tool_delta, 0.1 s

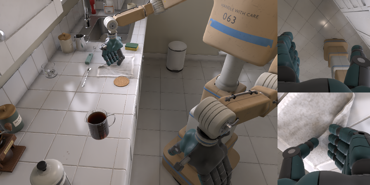R -164 784 1195, 3 100 -1, -78 4 63, 27, tips 0 -28 180, 43 24 183, 14 24 183, -14 24 183, -43 24 183. L 180 635 323, 0 100 0, -65 0 76, 156, tips 0 97 180, 43 -93 183, 14 -93 183, -14 -93 183, -43 -93 183. Camera 817, 0 67 74, 100 0 0

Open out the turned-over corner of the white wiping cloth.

R500503502501500500491t500505500i500495500m500495500r500495500l500495500 L500500500500500500500
